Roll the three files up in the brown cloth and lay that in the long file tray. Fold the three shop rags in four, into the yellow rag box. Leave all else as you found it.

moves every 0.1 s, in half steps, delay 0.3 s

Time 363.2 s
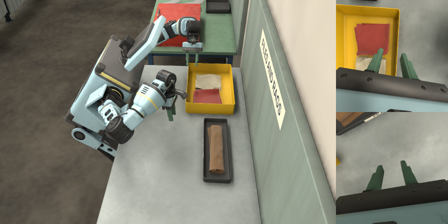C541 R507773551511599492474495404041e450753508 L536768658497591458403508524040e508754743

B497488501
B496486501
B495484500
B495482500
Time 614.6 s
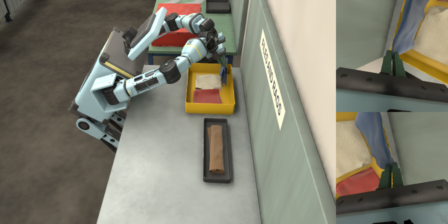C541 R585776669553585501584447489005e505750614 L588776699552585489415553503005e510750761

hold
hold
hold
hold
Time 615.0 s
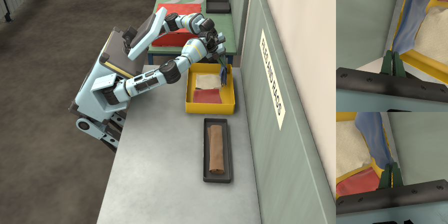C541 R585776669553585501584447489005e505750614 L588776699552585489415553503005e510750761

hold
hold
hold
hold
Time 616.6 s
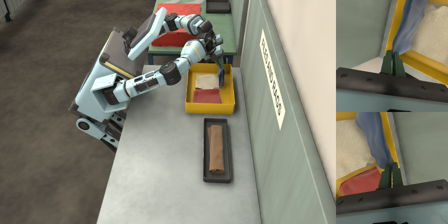C541 R581781670552585501585448489005e505750611 L584781700551585489414552504005e509752765

R480518502502500508500 L480518502501500506500
R474520502500500508500 L474520502502500508500
R471524500500500508500 L470522503500500510500e494500511
R469524501500500510500 L468524503500502510500
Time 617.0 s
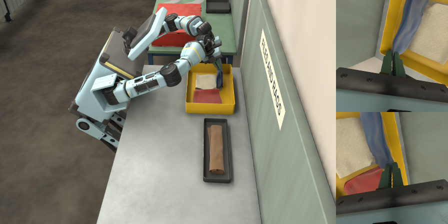C541 R578784670548587502587452489005e506752609 L581784700548587489413548504005e509753767

R468526503500498510500 L470524503500500510500
R468528503500498510500 L469528501500500510500
R472528502500500510500 L469528501500502510500
R472528502501500512500 L470528503501502512500
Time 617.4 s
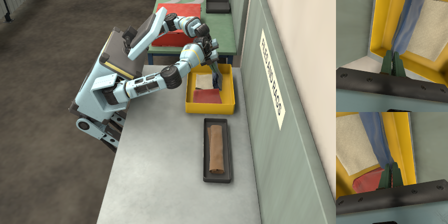C541 R572789671542591502590458489005e507754606 L574789701541591490409542505005e508754769

R470530503501498512500 L472530504501500512500
R474528502502498510500e502506489 L474528502502500510500
R484516501501500506500e501502496 L484516500501500506500
hold
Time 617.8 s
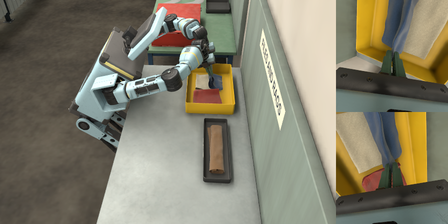C541 R565796671535594503593466490005e507757604 L568796702533594490406534506005e507757771

hold
hold
hold
R482522500499500506500 L480522502501502506500
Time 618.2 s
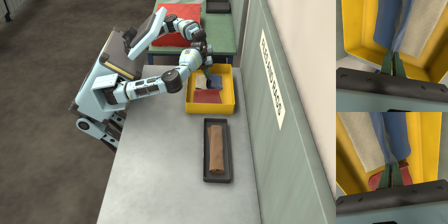C541 R562799672531595504595469490005e507757603 L565799702530595491405531506005e507757772

R464542502501498514500 L462542504501502514500
R460546503501498516500 L460546505501500516500
R464538504501500516500 L466538501501500514500e497506507
R468536503501500514500 L467536501501502512500
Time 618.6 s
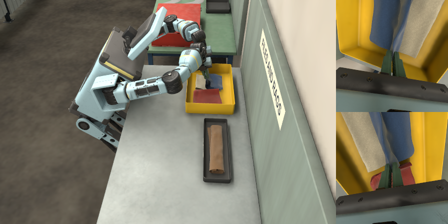C541 R558803672527596504596474490005e508760602 L561803702525596491404526507005e507759773

R474530502500498510500 L472530502500500510500
R476526501499498506500 L476528503500500508500
R480522500501500506500e500504492 L482522502501500506500
R490514500e501498496 L490512500501500504500
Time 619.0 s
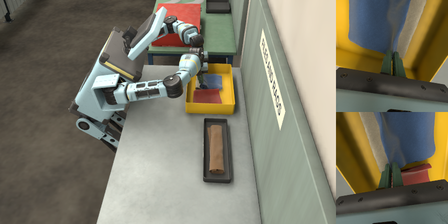C541 R551811673517598505598483491005e509765600 L554811703516598492402517507005e507762775

R498504500500500502500e500502500 Le502508500
hold
hold
hold
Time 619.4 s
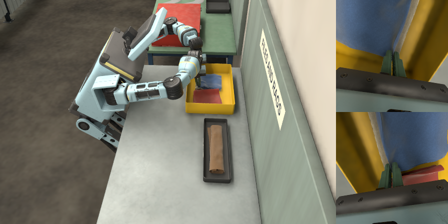C541 R549814673514599506599486490005e509766599 L551814703513599492401514507005e507764775

hold
R498496500500500502500 L498496500500500502500
R498494500501500504510 L498494500501500504504
R498494500501500504504 L498494498
R498496500500500502506 L498496500498502502507
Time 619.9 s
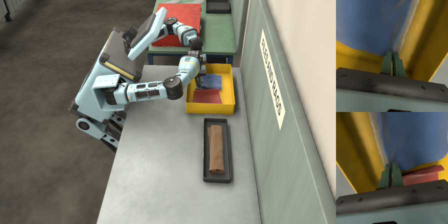C541 R549814673514599506599486491005e509766600 L551814703513599492401514507005e507764775

R498496500498500502500 L498496500
R496496501498500502505 L498498500500500502500
R494498499501500504500 L494496501501500504500e500492498
R489498498501500504500 L490496500501500506500e498492500
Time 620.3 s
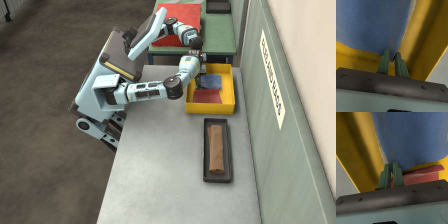C541 R548813673512599506599488490015e509765600 L551813703511599492401511508015e507763775

R485496499501498504500 L486496501e497492503
R482496502501498504500 L482498502501500504503e497500505
R484496501501500506500 L484494501499500506500e497500505
R488492501499500506503 L488492501
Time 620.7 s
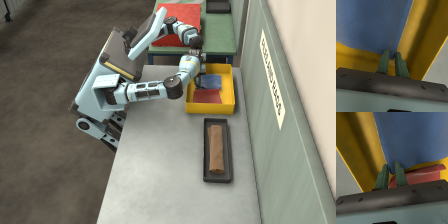C541 R546813673509599506599491491016e509765600 L549812703508599492401509508015e507762775

R494478501499500504500 L492480500501500504500
R496466501501500504503 L496468499501500504505
R502458498500500500500 L502456498
R505454495500500498504 L506452499500500498503
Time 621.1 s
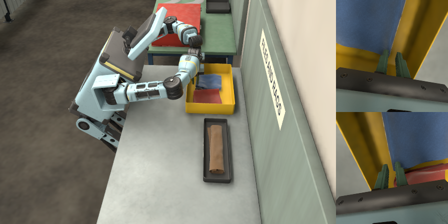C541 R543811673505600506599495491019e509764600 L546811704505600492400505508018e506761775

R510450492499500496500 L512448497499500496500
R515446486499500494504 L517446494501500496504e499470486
R520440481 L523442491501500496500e502468479
R522440479499502496500 L523442491499500496500e502470479
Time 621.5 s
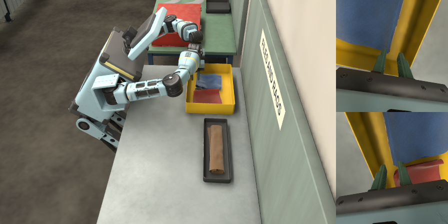C541 R544801672506600506599495491026e508759600 L546801703505600492400505508026e506757774

R514462489 L515464493499500496500e501484487
L506488499
hold
hold
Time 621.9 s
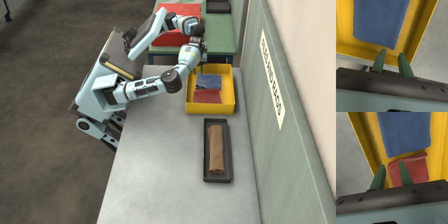C541 R548788668509599506599491491030e506754601 L551789701508599492401508508030e506751770

R525510472501500494492 L490492508498500498504
R548522447501500487485e498508453 L479484517497500497509
R554528437503502485500 L478482519497498497500
R551530444503502485494 L478482519497498497504
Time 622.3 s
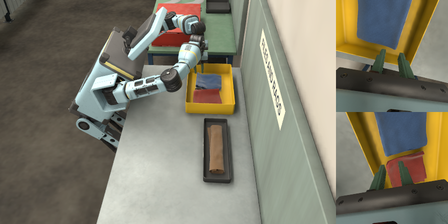C541 R549788668510599506599491491030e506754599 L551788702508599492401509508030e506751771

R545532451501500485500 L478482519497500497500
R538532461501500485492 L480482519497500497504
R534534468501502485500 L482484518497500497500
R529536475501502485500 L483488516497500497505
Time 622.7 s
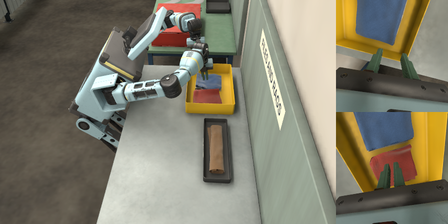C541 R560795655521598507597480489008e506758588 L546784706512599490401512507043e502751777

R523542483 L485488514497500495500
R518550488 L486488511497500495504
R516556490500500498500e503522495 L490490510497498497500
R515556493 L492492508497498497504
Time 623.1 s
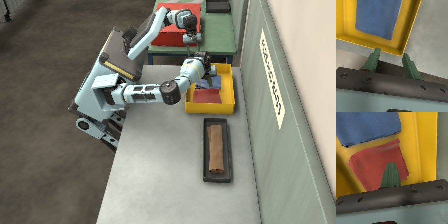C541 R567803648531595507595470488000e505763582 L542781710515598487401516507052e498751782

R509544496 L495494505497500497500
R506532499 L497496503497500497500
R503518505
R501508516
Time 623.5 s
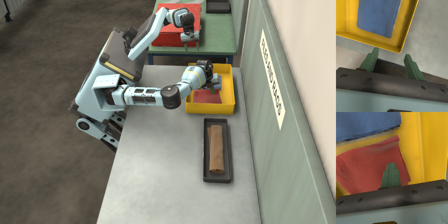C541 R570814646532595507594469489000e506769582 L540779712518597485402519506060e495751785

R502502526
R502502536
R503500540
R502500538
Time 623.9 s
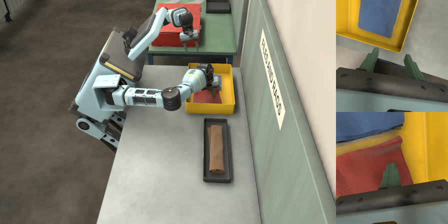C541 R571818648532594507594469488000e507770584 L539778712520597484402521505060e495751785

R503502530
R501502522
R501502514
R501504506
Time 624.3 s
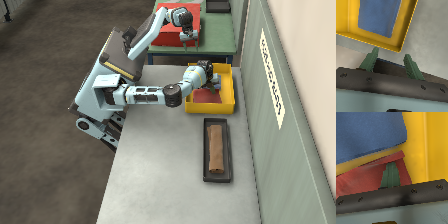C541 R572818657532595507594469489000e508771592 L539778712519597484402520505060e495751785

R500504502
hold
hold
hold
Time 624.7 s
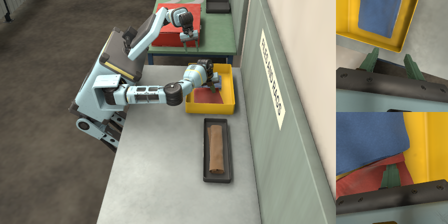C541 R572819659532595507594469488000e509771593 L539778712519597484402520505060e495751785

hold
R500486498
R499470496
R499460494e498474498
R498460492500500500510e498472498
R496458491
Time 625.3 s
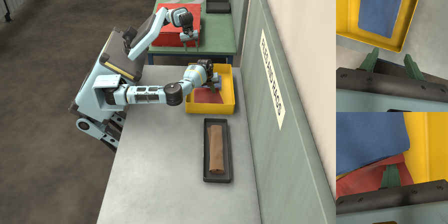C541 R572817659532594507594469489000e509770593 L540778712519597484402520505060e495751785

R493458487500500502514
R488454484
R486452483500500500510
R481450480
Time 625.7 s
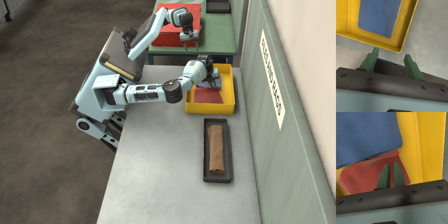C541 R571808657532595507594469489017e508764592 L539778712519597484402520505060e495752785

R478448476500500500510
R476446475e486470472
R476448473e486470474
R486468483e490482484
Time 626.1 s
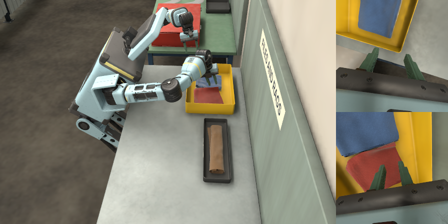C541 R568797653532595507594469489037e506759587 L539778712519597484402520505060e495752785

hold
hold
R500500502
hold
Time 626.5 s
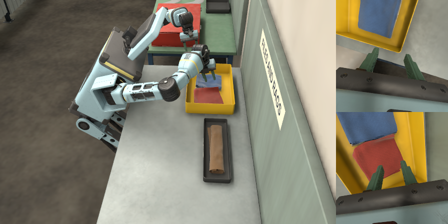C541 R563788648532595507594469489040e503755583 L539778712519597484402520505060e495751785

hold
hold
R500500500
hold
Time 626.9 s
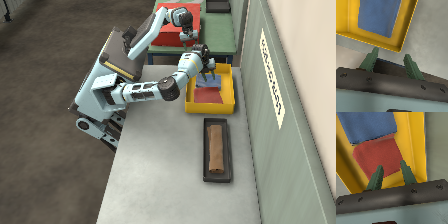C541 R564788649532595507595469489040e503755583 L539778712519597484402520505060e495751785

hold
R508524507501500504497
R517548513502500508494
R520558516502498510500
R518552515504498509497
R514548515504498509500
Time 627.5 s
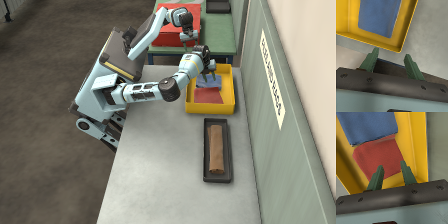C541 R565793650529595508595472489034e505758585 L539778712519597484402521505060e495751785

R511544514502500510497
R509540514502500510500
R507536515504498509500
R505532513e505510515
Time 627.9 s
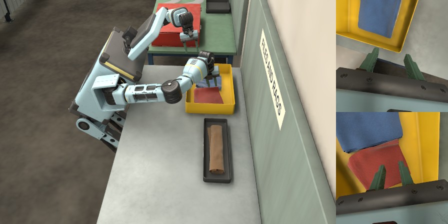C541 R569804653521597511597480489028e507764590 L539778712519597484402520505060e495751785

R503532514500500502500
R503524514
R503520514
R501512516
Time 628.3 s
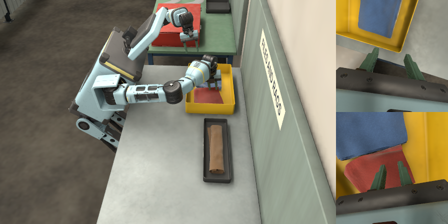C541 R570812656517598512598485489028e508768594 L539778712519597484402521505060e495751785

R502506520
R501502524
R502502526
R501502524
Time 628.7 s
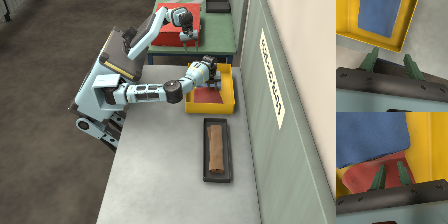C541 R570815660517598512598485489028e509769597 L539778712519597484402520505060e495751785

R503502524
R502502520
R501502516
R500502510
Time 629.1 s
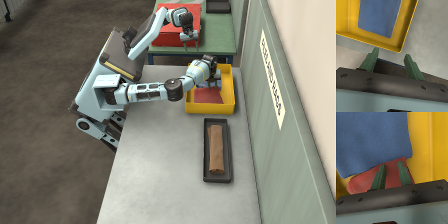C541 R571815665517598512598485489028e510770603 L539778712519597484402520505060e495751785

R500504508
R501504504
R500504502
hold
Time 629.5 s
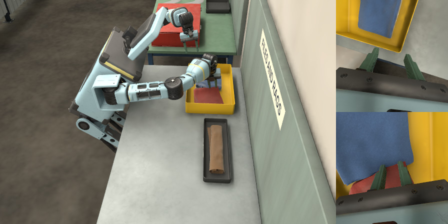C541 R571816668517598512598485489028e510770605 L539778712519597484402520505060e495751785

hold
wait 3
R500504500
R500508500
R500508500
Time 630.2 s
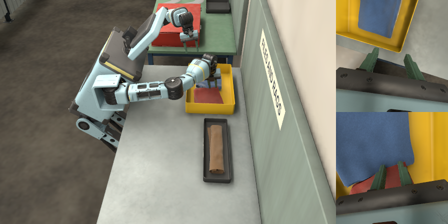C541 R571816668517598512598485489028e510770605 L539778712519597484402520505060e495751785

R500506500
hold
hold
hold
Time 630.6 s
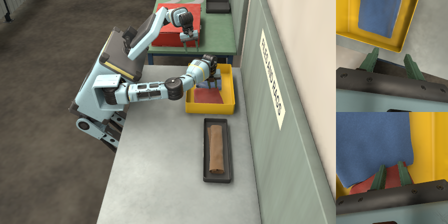C541 R571818668517598512598484489028e510771605 L539778712519597484402520505060e495751785

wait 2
R500492500
R500482500
R500476500
R500472500
R500470498
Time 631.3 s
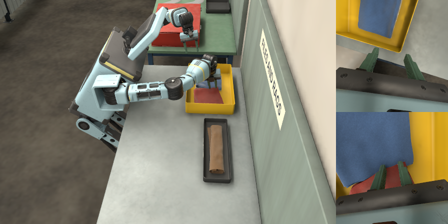C541 R571816668517598512598485489028e510770605 L539778712519597484402520505060e495751785

R497468497500500500506
R497468495
R494466489500500500507e497476488
R490464482
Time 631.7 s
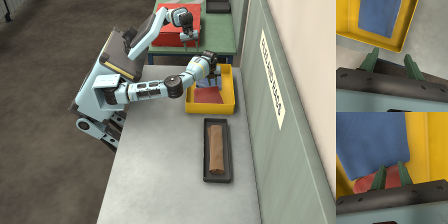C541 R571809668517598512598485489034e509767606 L539778712519597484402520505060e495751785

R484462475500500500506
R479460468
R475458460500500500507
R474456455
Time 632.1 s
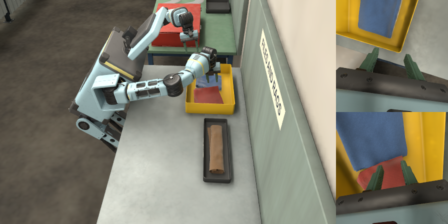C541 R568802664517598512598484489047e508762601 L539778712519597484402520505060e495751786

R471454451500500500506
R468452448e484476446
R466456448e480472447
R479472468e487484468
